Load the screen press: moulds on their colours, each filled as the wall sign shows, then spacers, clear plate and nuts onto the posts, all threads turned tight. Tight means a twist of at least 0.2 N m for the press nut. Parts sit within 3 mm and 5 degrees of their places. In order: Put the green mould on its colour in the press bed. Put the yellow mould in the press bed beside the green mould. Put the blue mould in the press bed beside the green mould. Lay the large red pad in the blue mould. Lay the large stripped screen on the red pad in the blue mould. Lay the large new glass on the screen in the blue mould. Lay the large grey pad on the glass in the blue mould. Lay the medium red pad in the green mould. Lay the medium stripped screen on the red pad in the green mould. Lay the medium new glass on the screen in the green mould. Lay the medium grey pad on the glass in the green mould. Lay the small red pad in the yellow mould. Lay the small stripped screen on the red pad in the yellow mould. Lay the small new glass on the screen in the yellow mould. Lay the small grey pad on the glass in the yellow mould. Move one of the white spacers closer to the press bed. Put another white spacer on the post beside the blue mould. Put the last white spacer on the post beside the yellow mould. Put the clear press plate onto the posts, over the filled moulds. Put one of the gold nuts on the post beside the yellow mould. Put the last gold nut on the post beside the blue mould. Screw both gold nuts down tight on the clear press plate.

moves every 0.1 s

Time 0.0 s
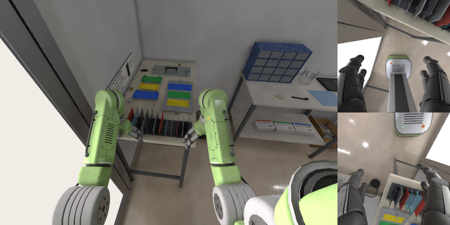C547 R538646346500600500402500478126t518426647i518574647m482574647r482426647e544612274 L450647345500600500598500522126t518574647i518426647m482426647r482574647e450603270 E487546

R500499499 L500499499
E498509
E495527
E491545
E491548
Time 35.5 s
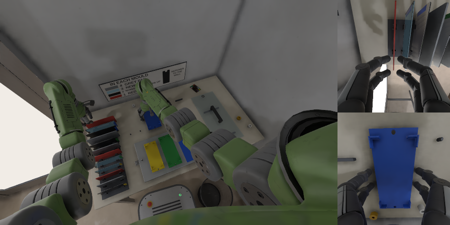C558 R471701373501600500407500464091t518447647i518555647m482555647r482445647e511615311 L389678350501600500537499407014t518515646i518485646m482486646r482514646e424623282 E485558

Rt500506500i500489500m500489500r500511500
Rt500502500i500495500m500495500r500505500
Ri500499500m500499500r500501500
Rt500498500i500497500m500497500r500504500
Rt500502500i500491500m500491500r500510500
Rt500506500i500485499m500485499r500515499
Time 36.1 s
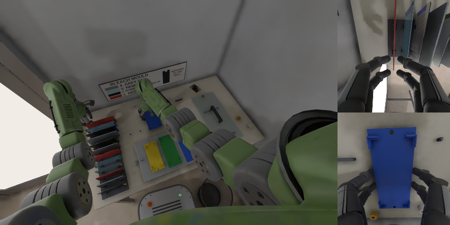C558 R471701373501600500407501463081t518450647i518547647m482547647r482451647e511615311 L389678350501600500537499407014t518515646i518485646m482486646r482514646e424623282 E485558

Rt500507500i500485499m500485499r500516499
hold
Ri500487500
R501498498
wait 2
R501495499
R503490498
R509482493
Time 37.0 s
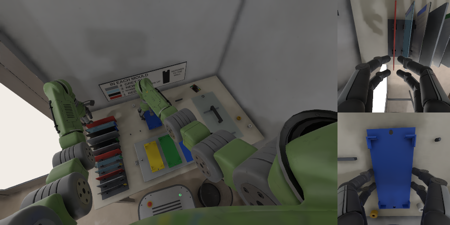C558 R472699373501600500407501463079t518450647i518546647m482546646r482451646e512616310 L389678350501600500537499407014t518515646i518485646m482486646r482514646e424623282 E485558

R517476486
R529476475
R540480465
R547487459
R549493458
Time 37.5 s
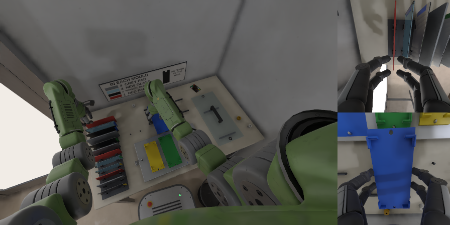C558 R487688360500600501407500463079t518450647i518546647m482546646r482451646e526627292 L389678350501600500537499407014t518515646i518485646m482486646r482514646e424623282 E485558

R549498458
R549500458
R549502458
R549505458
R546510460
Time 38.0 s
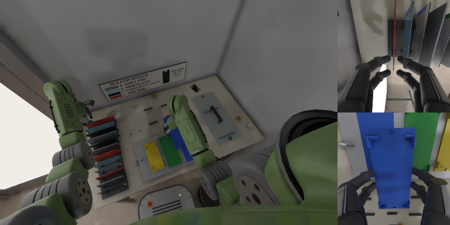C558 R512688338500600501407500463079t518450647i518546647m482546646r482451646e542633266 L389678350501600500537499407014t518515646i518485646m482486646r482514646e424623282 E485558

R541514463
R530515473
R518512484
R509507493
hold
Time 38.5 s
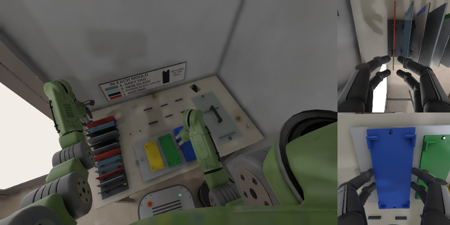C558 R526695327500600500407500463079t518450647i518546647m482546646r482451646e547634252 L388678350501600500537499407014t518515646i518485646m482486646r482514646e424623283 E485558

hold
hold
hold
R500500499 L501501499
L501504499
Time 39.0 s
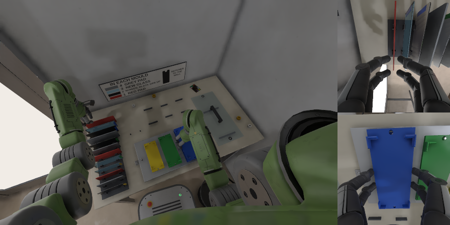C558 R526695327500600500407500463079t518450647i518546647m482546646r482451646e547634252 L388678350501600500537499407014t518515646i518485646m482486646r482514646e424623282 E485558

R499502499 L501509500501501501500
R499504499500501500500 L500512500t500498500i500502500m500502500r500498500
R499505499 L501513500t500496498i500505498m500505498r500495498
R500504499 L501511499t500487495i500519492m500519492r500481492
R501503499 L501507499t500499500i500502500m500502500r500498500
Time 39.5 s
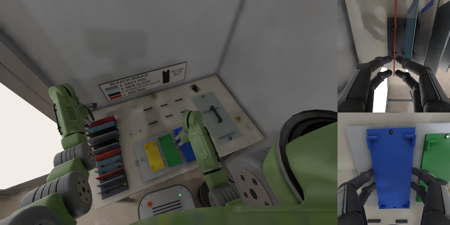C558 R525697326501600500407500464079t518450647i518546647m482546646r482451646e547634252 L389685351500600500536500407001t518509644i518492644m482492644r482508644e424624282 E485558

R501502499 L500504499t500493497i500511495m500512495r500488495
Lt500489495i500516492m500517491r500482491
Lt500490495i500514493m500515492r500484492
Lt500493497i500510495m500512494r500487494
Rt500503500i500494500m500493500r500508500 Lt500486492i500521488m500522487r500477486
Rt500501500i500500501m500500501r500500501 Lt500477486i500532478m500533477r500466476
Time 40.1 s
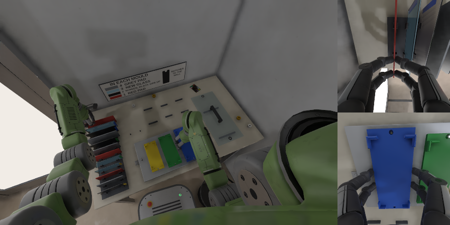C558 R525698327500600500407500464080t518450647i518546647m482547646r482451646e547634253 L388686351500600501536501407000t518507644i518494643m482494643r482507644e424624282 E485558

Rt500499500i500501500m500501500r500499500 Li500533477m500534476r500465475
Rt500498500i500502500m500501500r500499500 Lt500477486
Rt500498500i500502500m500502500r500498500
R500500499t500497500i500503500m500503500r500498500
Rt500497500i500507500m500506500r500497500
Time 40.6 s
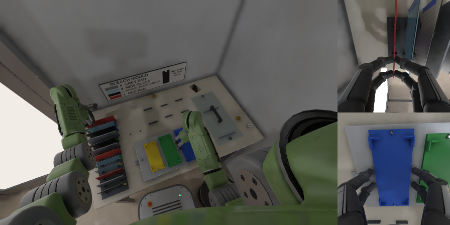C558 R525698327500600500407500464086t518447647i518549647m482550647r482448647e547634253 L388686351500600501536501407000t518507644i518494643m482494643r482507643e424624282 E485558

Ri500508500
Ri500507499
Ri500505499
Rt500501500i500501500
Ri500498500
hold
Ri500498500
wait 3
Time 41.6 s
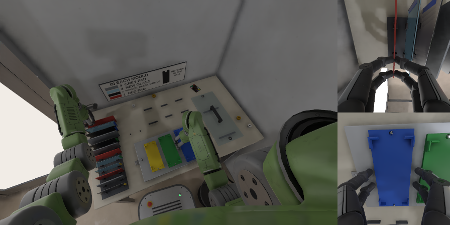C558 R525698327500600500407500464092t518446647i518555647m482554647r482446647e547634252 L388686351500600501536501407000t518507644i518494643m482494643r482507643e424624282 E485558

hold
R499500500m500501499
hold
R500500499m500501500
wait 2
R500497499i500499500m500499500 L500497498
R499492500501499500500 L500492498
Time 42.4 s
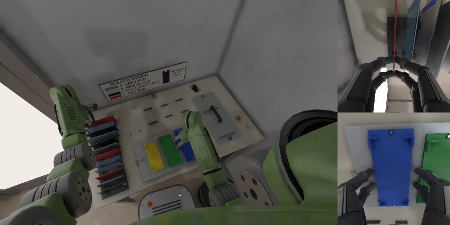C558 R525698326500600500407500464092t518446647i518554646m482555646r482446647e547634252 L389685351500600500536500407000t518507644i518494643m482494643r482507643e424625282 E485558

R496484501506495499500 L500481499
R491477503511490498500t500503500i500497500m500497500r500502500 L502469499
R483474505518483496500t500502500i500496500m500496500r500503500 L507458499499501500500
R475474507524477493500t500506501i500491501m500490501r500509501 L514454498497503500500
R468474507527475490500t500502500i500498500m500498500r500503500 L530460498494506500500
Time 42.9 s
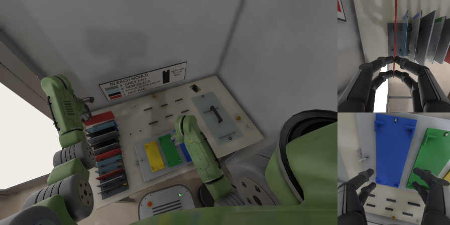C558 R518686330504597525418518445084t518449647i518550647m482550647r482450647e552633246 L391669350500600499534499406000t518507644i518494643m482494643r482507643e425622283 E485558

R463475508527475488500t500502500i500495500m500495500r500504500 L547471497492509500500
R460478507527476486500t500498500i500502500m500502500r500498500 L559483497491511500500
R457479506527477484500t500499500i500502500r500498500 L565490497490511499500
R454481504527479481500 L567495496490511499500
R452483501526481479500t500501500 L567498494490512498500
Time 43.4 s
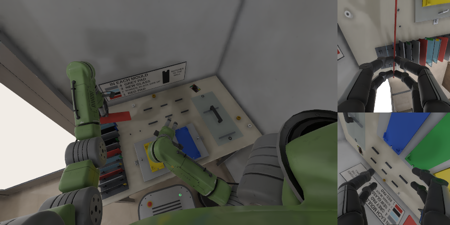C558 R496674335508570571457566439083t518450647i518549647m482549647r482451647e557634251 L420660349498599484516485403000t518507644i518494643m482494643r482507643e438615285 E485558

R452484498525484478500e477503520 L566500494490511498500
R455486496524486479500 L565501494490511497500
R465489496518490484500 L563501495491511497500
R478494497512494489500 L558502495491510497500
R491496498 L545501496494507497500
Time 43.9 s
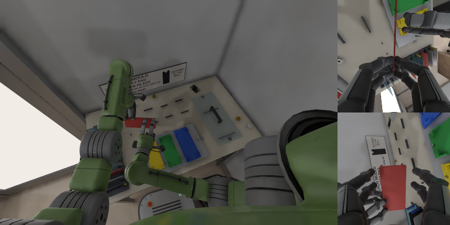C558 R476668334508537592495593463083t518450647i518549647m482549647r482451647e545637259 L454662346496595468496468405000t518507644i518494643m482494643r482507643e453606289 E485558

R499499499502499499500 L529500497496504498500
L514500497
hold
R499499499
L499499499
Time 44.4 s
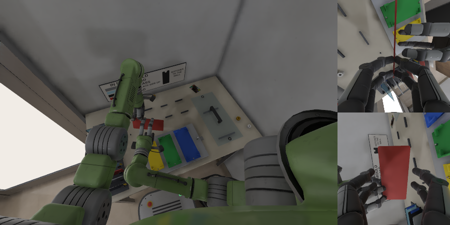C558 R475668334508536593497593465083t518450647i518549647m482549647r482451647e545637259 L461662345497593464492464407000t518507644i518494643m482494643r482507643e455604290 E485558

hold
hold
hold
hold
hold
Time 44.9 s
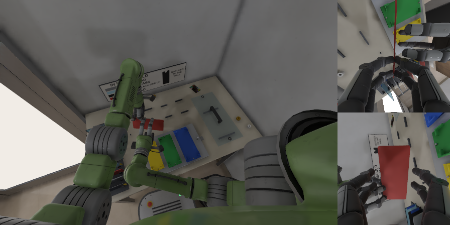C558 R475668334508536593497593464083t518450647i518549647m482549647r482451647e544637258 L461662345497593464492464407000t518507644i518494643m482494643r482507643e455604290 E485558

L499500499
hold
hold
hold
R500500500
R501501501
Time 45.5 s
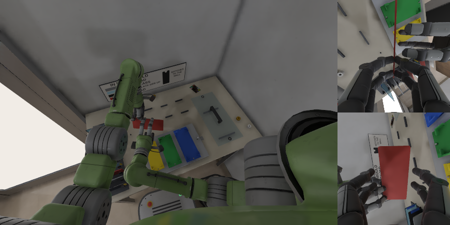C558 R475668335508536593497593465083t518450647i518549647m482549647r482451647e545637258 L461663345497593464492464407000t518507644i518494643m482494643r482507643e455605290 E485558

R501503504
R501504507499500500500
R501504509 L500499499
R501503508t500502500i500498500m500498500r500502500
R501502505t500503500i500496500m500496500r500504500
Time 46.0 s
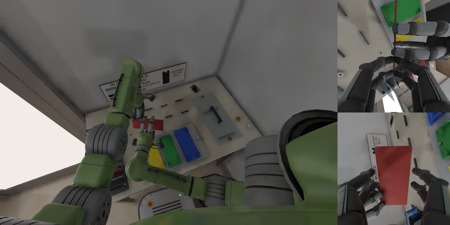C558 R475670339508537593497593464081t518452647i518549647m482548647r482451647e544638259 L461663345497593464492464407000t518507644i518494643m482494643r482507643e455605290 E485558

R500501502t500504500i500494500m500495500r500505500
R500500501t500500499i500499500m500499500r500501500
Rt500499500i500502500m500502500r500499500
Rm500502500
Rt500502500i500497500m500497500r500502500
Rt500505500i500495500m500495500r500504500
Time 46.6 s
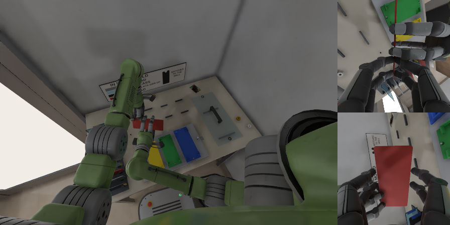C558 R475670340508537593497593464076t518454647i518545647m482545647r482454647e544638259 L461663345497593464492464407000t518507644i518494643m482494643r482507643e455605291 E485558

Rt500505500
Rt500505500i500495500m500496500r500504500
Rt500501500i500497500
Rt500503500i500494500m500494500r500505500
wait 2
Lt500488494i500518491m500519490r500481490
Lt500501500i500501500m500501500r500499500
Li500499500m500499500r500501500
Lt500501500i500499500m500499500
Lt500501499i500499499m500499499r500500499
hold
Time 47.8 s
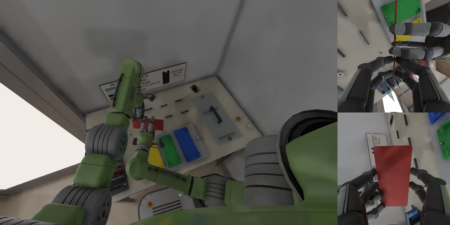C558 R475670340508537593497593464071t518456647i518543647m482543647r482456647e544638259 L461663345497593464492464407002t518510644i518492644m482492644r482509644e455605291 E485558

L500497500t500505500i500495500m500494500r500505500
L500492501t500507502i500490502m500490502r500509502
R504500499498501503500 L497486503t500507502r500509502
R511502499495503506500 L490482504502498500500t500505502i500494502m500494502r500506502
R522506498489506511500e506500498 L476486500504496501500m500498501r500502501e489487494
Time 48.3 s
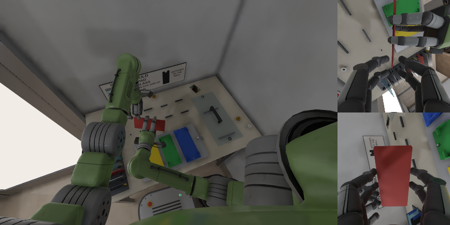C558 R478671339508542590490591459071t518456647i518543647m482543647r482456647e545638258 L458657347498594466494466406020t518518646i518482646m482482646r482518646e455600291 E485558

R534511497481510518500e524496489 L459496493506493502500t500493498i500510497m500510497r500489497
R544513495476513522500e517497492 L446506488508491502500t500499501i500500501m500501501r500499501e477507476
R547513492474517523500 L439511486509489503500t500497499i500504499m500504499r500495499e476511473
R547513489473519522500 L438514485509489503500t500486494i500519492m500519491r500481491e477517474
R546512488473521520500 L438516485509489502500t500498499i500502499m500503499r500497499e478521476
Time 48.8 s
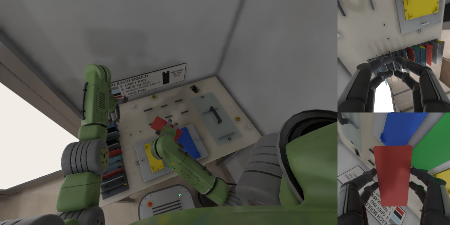C558 R502680336506580560445552435071t518456647i518543647m482543647r482456647e557636250 L429662342499598480512481403000t518508643i518495642m482494642r482506642e443604279 E485558

R545513486472524517500 L438519485509489501500t500492497i500512495m500512495r500488495e479523478
R543513485472525514500 L439520487509488502500t500507504i500491505m500492504r500509504e480522481
R540515484472525511500 L443524487509488502500m500492504
R536517485472525508500 L448529488509489501500i500491504
R528519488476522506500 L460528490507491500500
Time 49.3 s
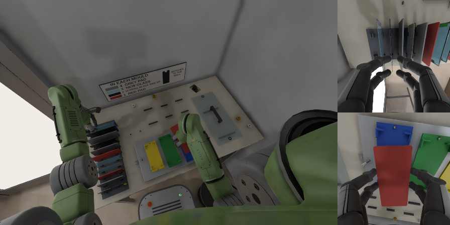C558 R523687327501599512411506454071t518456647i518543647m482543647r482456647e550634247 L399674336500600496533496406012t518515647i518486647m482486646r482514646e433615270 E485558

R519521491484515503500 L476523493505494500500
R510520495491509500500e495494509 L489514496503497501500e498508496
R505515497 L497506498e500506497
R502508499 Le501502499
R501504498500500500500
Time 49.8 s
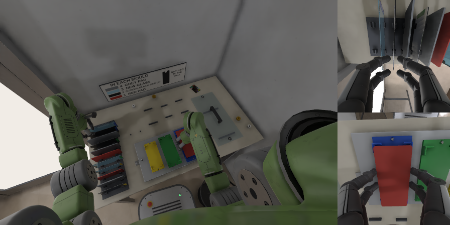C558 R526696325500600500407500464071t518456647i518543647m482543647r482456647e547634250 L394680334500600500537500407013t518515647i518485647m482485647r482515646e431621267 E485558

hold
hold
hold
R500500500 L501501499
R500501500 L501504500
R500504499500499500500 L501508500
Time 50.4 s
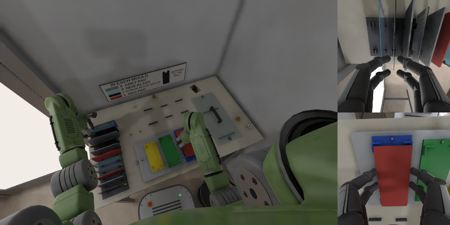C558 R526696325500600500407500464071t518456647i518543647m482543647r482456647e547635251 L394681335500600500537500407013t518515647i518485647m482485647r482515646e431621267 E485558

R501505498 L501511500t500497500i500503500m500503500r500498500
R501504499 L500513499t500496498i500506498m500505498r500495498
R501503499t500502500i500497500m500497500r500504500 L500511499501500500500t500488495i500517493m500516493r500484493
Rt500501500i500499500m500499500r500501500 L500508499t500498499i500503499m500503499r500498499
R500500499t500499500i500501500m500501500r500499500 L501504499t500495498i500508497m500508497r500493497
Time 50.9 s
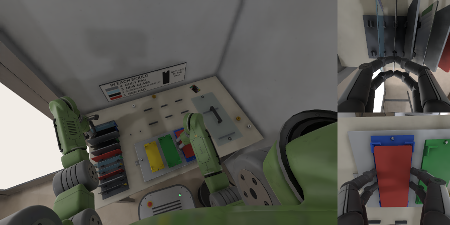C558 R526698325500600500407500463071t518456647i518544647m482543647r482456647e547635250 L394687335500600500536500407000t518508644i518493644m482493644r482508644e431623267 E485558

Ri500501500m500501500r500499500 Lt500490496i500514494m500514494r500486494
Rt500498500i500502500m500502500r500498500 L501502499t500491496i500513494m500513494r500487494
Rt500497500i500503500m500503500r500497500 Lt500489495i500515492m500515493r500485493
Rt500496500i500504500m500504500r500496500 Lt500481489i500527483m500527483r500473484
Lt500475484i500534475m500534475r500466476
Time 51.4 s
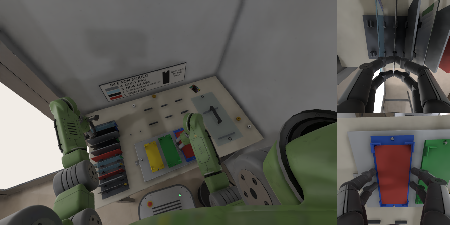C558 R526699325500600500407500463078t518452647i518547647m482547647r482453647e547635251 L394687335500600501536501407000t518507644i518494644m482494644r482507643e431623267 E485558

Rr500499500
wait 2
R500496499 L500498499
R499491500501499500500 L500493499
R495483502506495499500r500499500 L500482499
R490477503512489498500i500501500m500501500 L502471499
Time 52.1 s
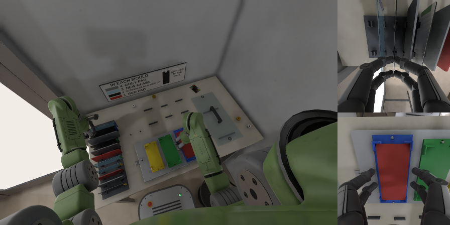C558 R525695325501600503408502461081t518451647i518548647m482548647r482451647e548634249 L394684335500600500537500407000t518506644i518495644m482494643r482506643e431622267 E485558

R481474505519482496500 L505461500499501500500
R473475508524478493500 L511456501497503500500
R467476509527476490500 L526461505495506500500
R462477510527475488500 L541471510493509500500
R459479509527476486500 L552483513491511500500
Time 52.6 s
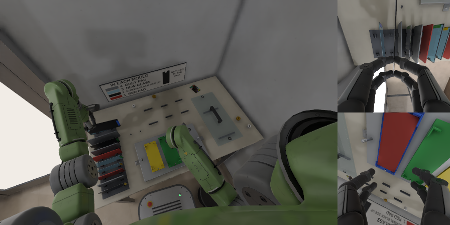C558 R510681331506589545432537436082t518451647i518549647m482549647r482451647e557634245 L404665337499600494529495404000t518506644i518495644m482494643r482506643e434614271 E485558

R456481508527478484500e508503508 L558490514490511499500e518481519
R453482505527480482500 L562495513490511499500
R452484502526482479500 L562497512491511498500
R452485500525484478500 L561500510491511498500
R455486498523486478500 L561500509491511497500
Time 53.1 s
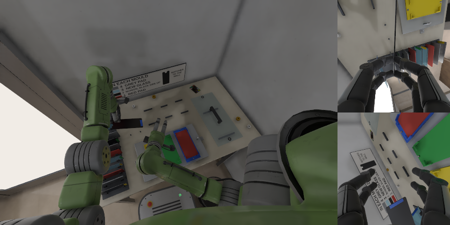C558 R486672335509555583476582448082t518451647i518549647m482549647r482451647e552637256 L436663344497597477509477403000t518506644i518495644m482495643r482506643e445607281 E485558

R465489497518490483500 L560500506491511497500
R479493497512494489500e488503504 L555500504492510497500e523485522
R491497498506497495500 L542499501494507497500
L528499498496505498500
L513499498
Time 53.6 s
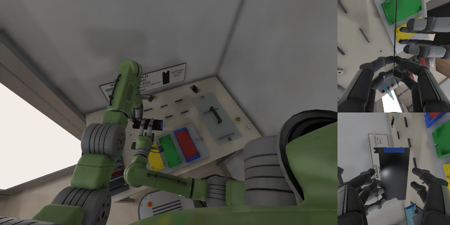C558 R475669334508536593498593464082t518451647i518549647m482549647r482451647e544638258 L460663345496593464492464407000t518506644i518495644m482495643r482506643e455600290 E485558

R500499499
hold
hold
hold
hold
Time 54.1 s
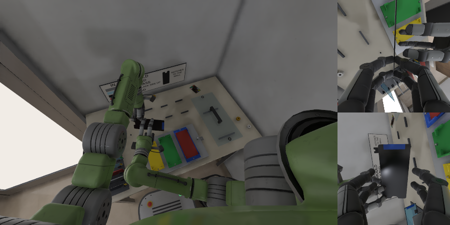C558 R475669334508536593497593464082t518451647i518549647m482549647r482451647e545638259 L461664345497593464492464407000t518506644i518495644m482495643r482506643e456600291 E485558

R501500500
R501501502499501501500
R500502505498501501500 L500499498
R500503507498500501500
R500504508
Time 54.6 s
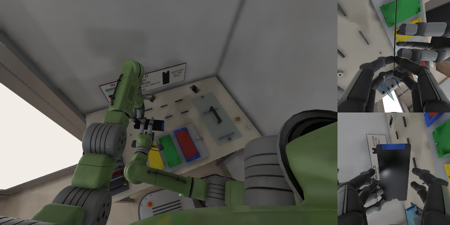C558 R475670336508538592496593462082t518451647i518549647m482549647r482451647e544638259 L461664345497593464492464407000t518506644i518495644m482495643r482506643e456600291 E485558

R500504508t500502500i500498500m500499500r500502500
R501502506t500504500i500496500m500496500r500504500
R501501503t500501500i500499500m500499500r500501500
Rt500502500i500497500m500497500r500503500
Rt500499500i500501500m500501500r500499500
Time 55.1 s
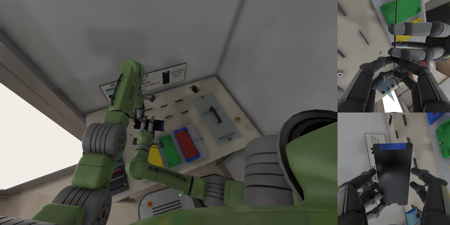C558 R475671339508538592496592462077t518453647i518546647m482546647r482454647e543639259 L461664345497593464492464407000t518506644i518495644m482495643r482506643e456600291 E485558

R500499499t500501500i500498500m500498500r500502500
Rt500503500i500496500m500496500r500504500
Rt500504500
Rt500504500i500496500m500496500r500504500
Rt500500499i500499500m500499500r500501500
Rt500503499i500494499m500495499r500505499
hold
Rt500503500i500495499
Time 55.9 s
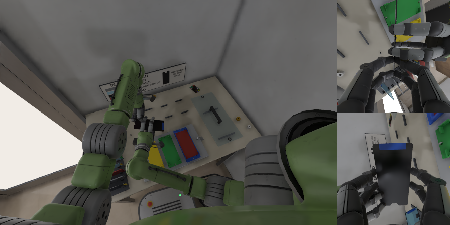C558 R475671340508538592496592462070t518457646i518543647m482543646r482457646e543639259 L461664345497593464492464407000t518506644i518495643m482494643r482506643e456600291 E485558

Ri500496500
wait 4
R500499498
hold
hold
hold
Rt500501500i500498500m500498500r500502500
Rt500499500i500500501m500499500r500500501
Ri500501500m500501500r500499500
Rt500498500i500502500m500502500r500498500
R500499499t500498500i500502500m500503500
Rt500497500i500503500m500503500r500497500
hold
Rt500499500
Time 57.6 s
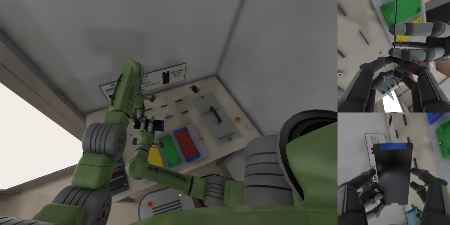C558 R475671339508538592496592462078t518453646i518547647m482547646r482453647e543639259 L461664345497593464492464407000t518506644i518495644m482494643r482506643e456600291 E485558

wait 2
R500499498
hold
Rt500506500i500495500m500495500r500505500
hold
Rm500495500r500505500
